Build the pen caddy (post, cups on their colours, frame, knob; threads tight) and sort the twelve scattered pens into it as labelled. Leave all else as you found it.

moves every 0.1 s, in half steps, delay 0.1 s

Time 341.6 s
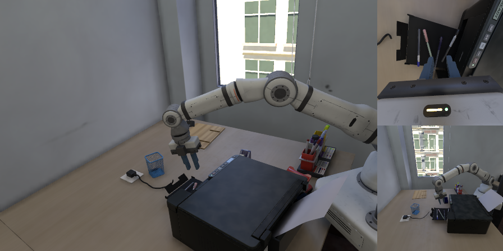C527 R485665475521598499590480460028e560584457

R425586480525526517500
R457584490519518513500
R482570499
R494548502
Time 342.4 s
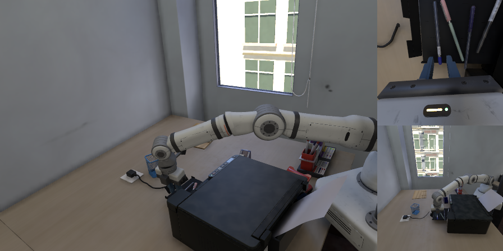C527 R468687470510599514581500442028e552606451

R500512504500502500500
R502526506
R502534506502502500500
R500530502
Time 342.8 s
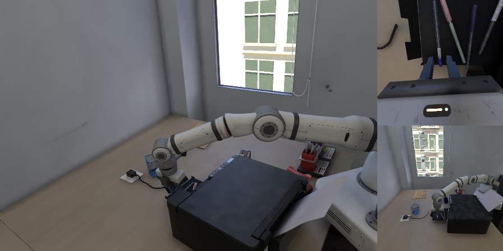C527 R468691471511599514581499441028e551608451

R500520500
R500516500
hold
hold
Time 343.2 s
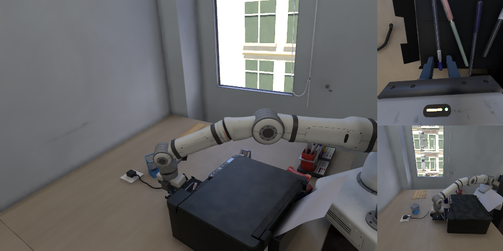C527 R468695471510598514581500441028e551610451

hold
R500500500500500500472
hold
hold
hold
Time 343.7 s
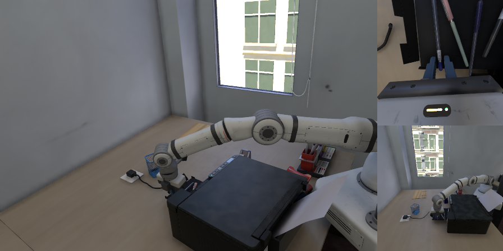C527 R468695471510598514581500441013e551611451

hold
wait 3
R500480500
R502456502498498500500
R510428503496494498500
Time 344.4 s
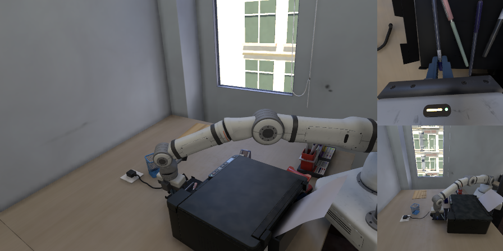C527 R468694471511598514581500441009e551610451

R524414507490486495500
R549406513485478489500
R573402522481472487500
R592406527477470485500
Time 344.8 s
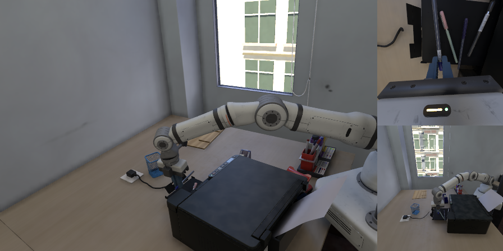C527 R473678472513599509586494449009e555596453

R600410530475466483500
R602414530473464482500
R602416530473462482500
R608420532471460480500
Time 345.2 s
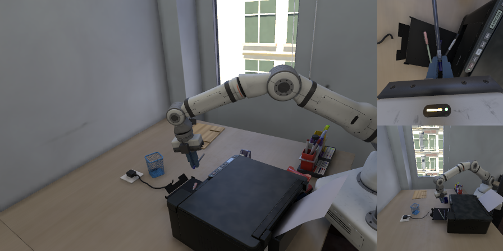C527 R492660478522598497593478472009e566575459

R612426536469458480500
R618436537469456478500
R622444539469454478500
R627456541469454478500
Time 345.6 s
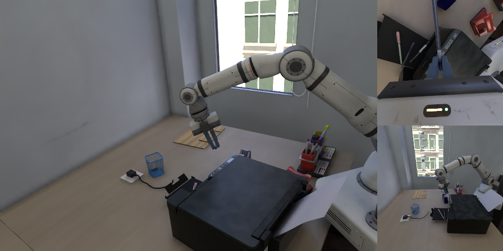C527 R514645485537592485593464505009e577562464

R629464545467454478500
R631476545467452478500
R631484547467452478500
R633492547469452478500
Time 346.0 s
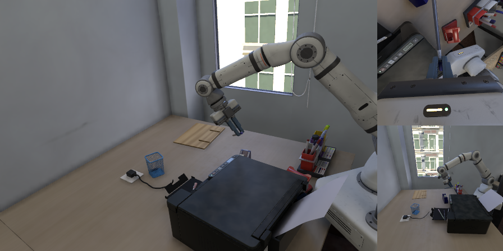C527 R540637493554581480580457543009e587554468

R633494549469454476500
R631496549469454478500
R631496551469454478500
R631496551469454480500
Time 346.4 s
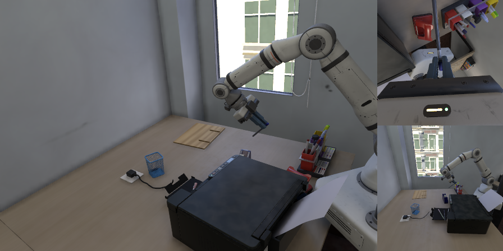C527 R567636502571568483555461574009e595549471

R629496551469456480500
R629496551471458480500
R629496553473458482500
R627496553475460481500
